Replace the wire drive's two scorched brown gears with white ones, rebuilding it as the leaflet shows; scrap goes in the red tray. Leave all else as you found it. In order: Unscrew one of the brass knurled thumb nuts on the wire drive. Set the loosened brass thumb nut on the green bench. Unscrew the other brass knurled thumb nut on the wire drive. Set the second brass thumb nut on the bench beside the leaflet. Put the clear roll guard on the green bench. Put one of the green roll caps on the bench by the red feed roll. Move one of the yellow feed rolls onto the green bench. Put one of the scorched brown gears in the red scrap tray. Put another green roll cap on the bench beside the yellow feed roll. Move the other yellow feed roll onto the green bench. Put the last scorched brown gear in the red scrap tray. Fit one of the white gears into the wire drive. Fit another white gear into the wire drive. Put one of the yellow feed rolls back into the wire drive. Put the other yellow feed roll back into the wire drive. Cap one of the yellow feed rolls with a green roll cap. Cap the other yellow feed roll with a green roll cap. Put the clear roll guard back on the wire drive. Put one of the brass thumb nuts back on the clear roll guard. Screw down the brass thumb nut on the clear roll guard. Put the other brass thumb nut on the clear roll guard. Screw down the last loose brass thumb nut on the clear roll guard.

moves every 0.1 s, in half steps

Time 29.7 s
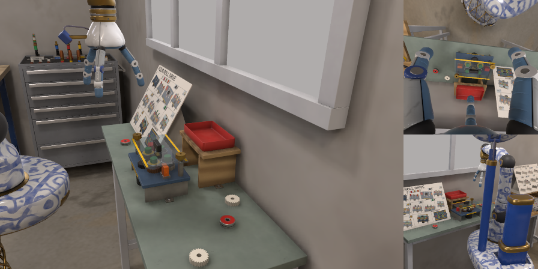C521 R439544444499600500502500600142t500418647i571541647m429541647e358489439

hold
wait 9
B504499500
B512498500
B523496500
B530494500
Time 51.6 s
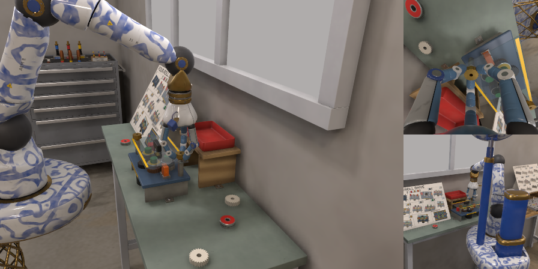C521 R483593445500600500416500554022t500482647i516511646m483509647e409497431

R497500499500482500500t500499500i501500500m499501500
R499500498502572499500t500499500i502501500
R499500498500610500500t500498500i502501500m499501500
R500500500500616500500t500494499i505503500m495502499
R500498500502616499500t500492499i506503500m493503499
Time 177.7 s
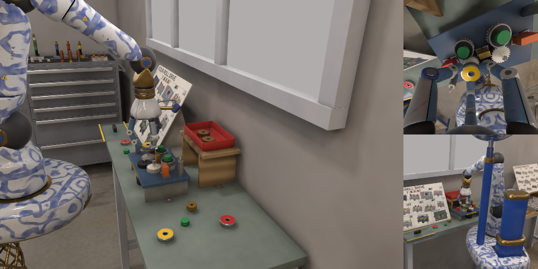C521 R457596470501600500452500412032t500476646i522512646m479512646e392491441

R497506499
R500506500
R500506500
R500506500
R500506500
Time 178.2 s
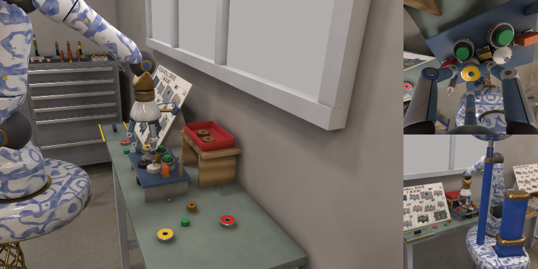C521 R457599469501600500452500412033t500476646i521513646m479511646e393491442

R497504499
R497502499i486492493m516491492
hold
hold
R500506500
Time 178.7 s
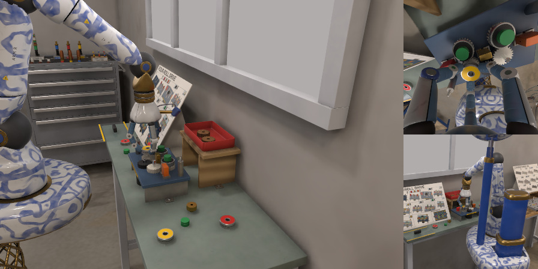C521 R456599469501600500452500412032t500475646i522512646m479512646e393491442

R500512500
R500514500
R500514500t500509497i488495496m512493495
R500510500t500503499i496498499m504498499
Rt500499500i501500500m499500500
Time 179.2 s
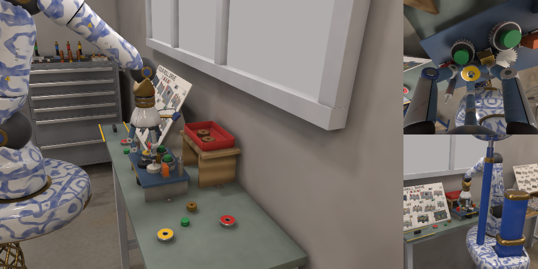C521 R457603469501600500452500412033t500475646i522512646m479512646e396492442

Rt500499500i501500500m499500500
Rt500498500i501501500m499501500
Rt500498500i502501500m498501500
hold
Rt500498500
R500500500
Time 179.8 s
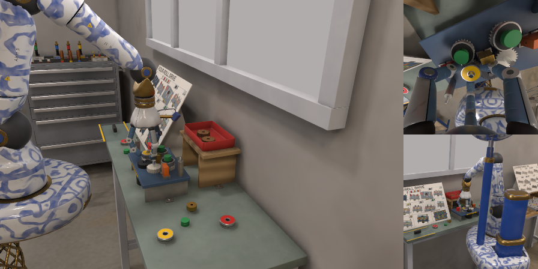C521 R456603469501600500452500412039t500472646i525514646m476513647e396492442

R500498500
R500484500
R501468497500498500500t500497500i502501500m498501500
R502458489500490500500
R507454478498476501500m497502500
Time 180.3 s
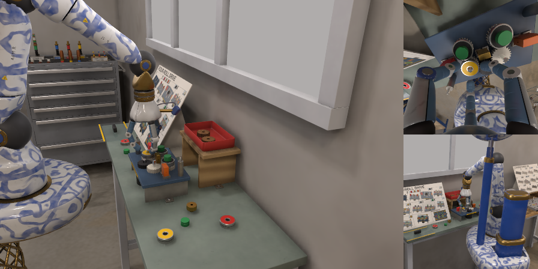C521 R457597468501600500456500410044t500469646i526514646m475514647e392491441

R513468455498452501500i501501500
R520486433498430501500i501501500
R525500423498418501500i501501500
R526510420498416501500t500500501
R526514420498416501500
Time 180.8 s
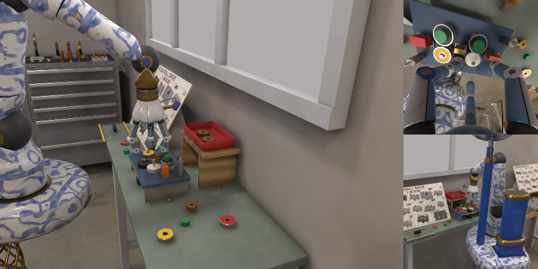C521 R462594451500600500518500402047t500468646i527515646m473516647e391491438

R526514420498414501500
R524512421499414498500e521506471
R523512419499412498500
R524512418497414499500
R526514420498414501500
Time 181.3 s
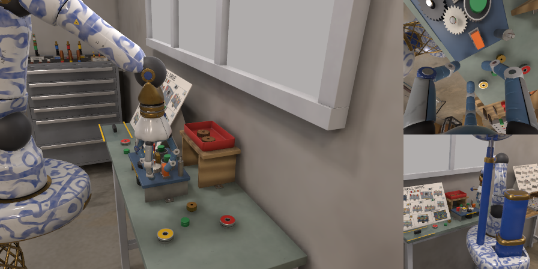C521 R468597428500600500585500447047t500468647i528516646m473516647e398493430

R524514421498414501500
R524516421499414498500
R526522420499414498500
R524528421497416499500
R521542428497424499500
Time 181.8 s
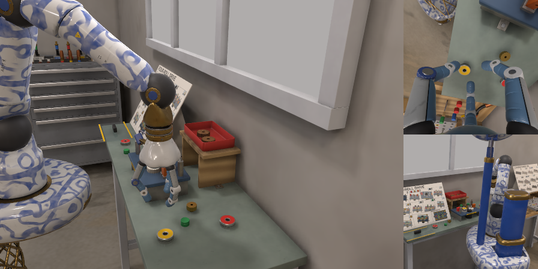C521 R475603406499600501596500527047t500468647i528516646m473516647e406498418

R519554439499434498500
R513552462500458500500
R505542487497482499500
R502522499
R500506500
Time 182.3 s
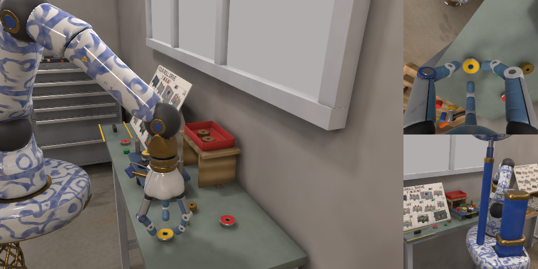C521 R477615397499600500582500558047t500468647i528516646m473516647e413504410

R500500500500500500500
hold
R498500501
R497510502
R497520502
R498524501501500497500
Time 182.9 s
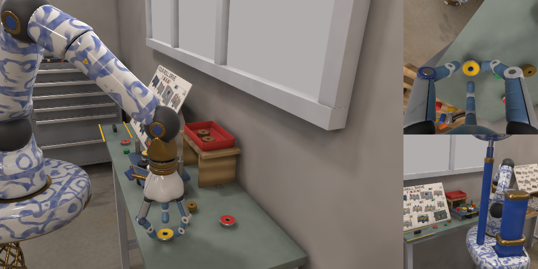C521 R477617397499600500582500558047t500468647i528516646m473516647e414504410

R498522501t500504500i498499500m503499500e504508488
R500514500500500500500t500506500i496498500m505498500
Rt500506500
R500500500t500506500i496498500m504497500
Rt500501500i496498500m504497500
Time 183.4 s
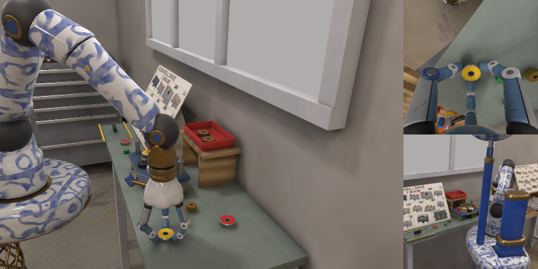C521 R477621397500600500582500558037t500475647i524514646m477514647e415506408

Ri496498500m500499500
Rt500504499i498499500m503498499
Rt500510497i492495497m510495496
Rt500512495i488494494m513493494
R500498500t500510496i488493494m513492494
R500482500
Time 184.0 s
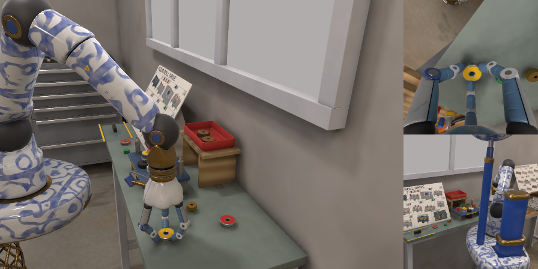C521 R477621397500600500582500558033t500477646i522513646m478513647e415505408

R498464504500496500500
R493444522500478500500m512493495
R488434539500454500500m513493494
R485438556498434501500t500511496i486492494m515492494
R482450570498420501500t500512495i485491493m516491492
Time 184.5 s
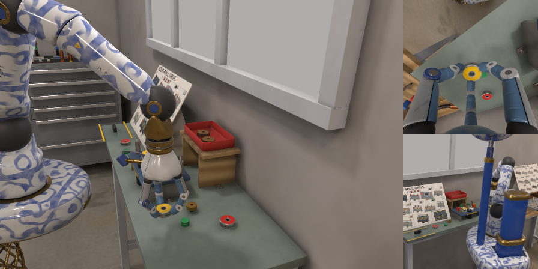C521 R475606405500600500560500580033t500477646i522513646m478513646e406499414

R481462576500414500500t500513495i484491493m517490492
R478470575501412502500i484491492
R479474577499412503500
R481478576498414501500
R480478574501416502500
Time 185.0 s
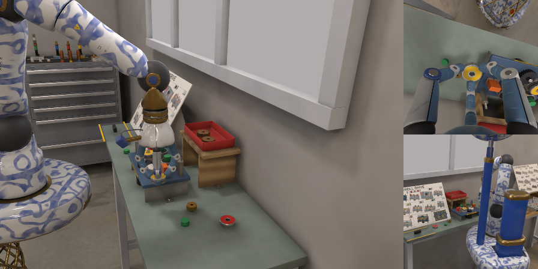C521 R470598426501600499480501598032t500478647i522513646m479513646e399494421

R482478573501414502500
R481478576501412502500e488494511
R482480573500416500500e488496508
R481484568500420500500
R485494563501428502500
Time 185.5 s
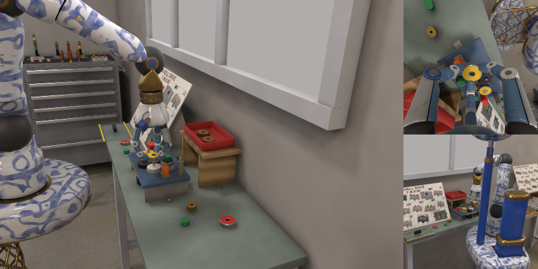C521 R465592447501600500415501552032t500478647i522513646m479512646e395492425

R490512543501452502500
R495524518501478502500m517492492
R499518506
R499506503502498499500
hold
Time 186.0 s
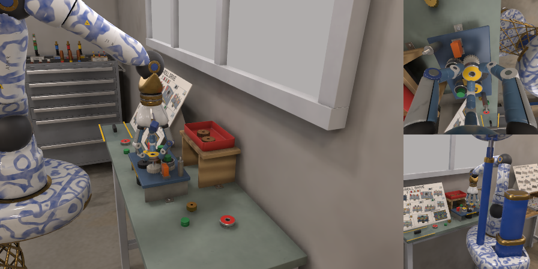C521 R463596453500600500405500530032t500478647i522513646m479513646e398494424

hold
hold
R503500498
R504500499
R503502501i483492492
